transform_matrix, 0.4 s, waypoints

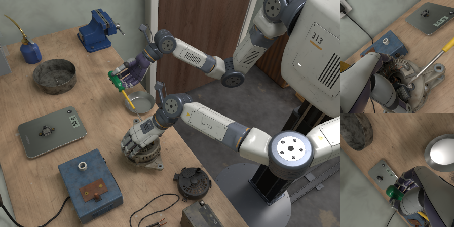R 566 -454 194, 99 11 -1, 2 -27 -96, 19, tips 16 33 123, 21 67 125, 4 67 125, -12 67 122, -28 64 109. L 591 -207 108, -3 -14 -99, -99 15 1, 96, tips 19 23 119, 22 -108 123, 4 -106 126, -12 -103 122, -27 -96 107. Base. Camera 833 280 914, -38 -52 -77, -85 53 6
right matrix: 0.108 0.018 0.994 0.566 -0.958 -0.266 0.109 -0.454 0.266 -0.964 -0.012 0.194; gripper: 0.019; thumb: 0.016 0.033 0.123; index: 0.021 0.067 0.125; middle: 0.004 0.067 0.125; ring: -0.012 0.067 0.122; little: -0.028 0.064 0.109
left matrix: -0.145 -0.989 -0.034 0.591 -0.979 0.149 -0.138 -0.207 0.141 0.013 -0.990 0.108; gripper: 0.096; thumb: 0.019 0.023 0.119; index: 0.022 -0.108 0.123; middle: 0.004 -0.106 0.126; ring: -0.012 -0.103 0.122; little: -0.027 -0.096 0.107
base: 0.000 0.000 0.000

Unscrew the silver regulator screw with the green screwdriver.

right matrix: 0.109 0.016 0.994 0.568 -0.958 -0.265 0.109 -0.453 0.265 -0.964 -0.013 0.191; gripper: 0.004; thumb: 0.019 0.057 0.113; index: 0.021 0.053 0.121; middle: 0.004 0.058 0.122; ring: -0.012 0.065 0.122
left matrix: -0.146 -0.989 -0.021 0.591 -0.979 0.148 -0.137 -0.205 0.139 0.000 -0.990 0.102; thumb: 0.011 -0.021 0.125; index: 0.018 -0.065 0.127; middle: 0.007 -0.079 0.126; ring: -0.010 -0.092 0.124
